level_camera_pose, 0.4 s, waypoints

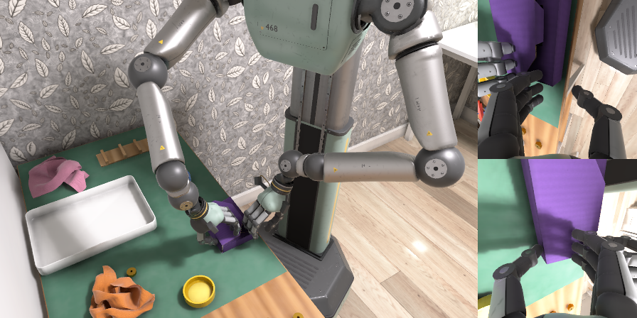R -66 898 739, 37 90 21, 78 -43 45, 46, tips 0 -33 145, 23 31 147, 0 31 147, -23 31 147. L 46 907 765, -37 91 -20, 78 42 46, 46, tips 0 33 145, 23 -32 147, 0 -31 147, -23 -31 146. Base. Camera 1705, -1 64 77, 100 2 0
R484724435537590521578457545046t500500500i500500500m500500500r500500500 L511727441463591480578542546046t500500500i500500500m500500500r500500500 B500500500

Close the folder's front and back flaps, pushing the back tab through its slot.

R484725435537591521579458545046i500500499m500500501 L511727441463591480578542546047i500502500
